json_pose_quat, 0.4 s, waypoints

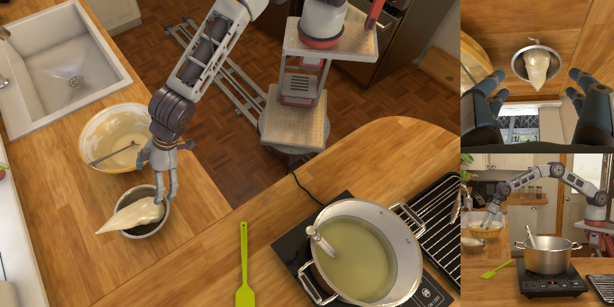R 905 -417 180, 31 -32 -90, 73 68 1, 104, tips 18 -60 147, 18 60 147, -18 60 147, -18 -60 147. Base. Camera 1186 -113 875, -49 -14 -86, -19 98 -5
{"arm": {"position": [0.905, -0.417, 0.180], "rotation": [0.211, 0.389, 0.893, -0.088], "gripper": 0.104, "thumb": [0.018, -0.060, 0.147], "index": [0.018, 0.060, 0.147], "middle": [-0.018, 0.060, 0.147], "ring": [-0.018, -0.060, 0.147]}, "base": [0.000, 0.000, 0.000]}

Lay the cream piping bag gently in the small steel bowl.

{"done": true}
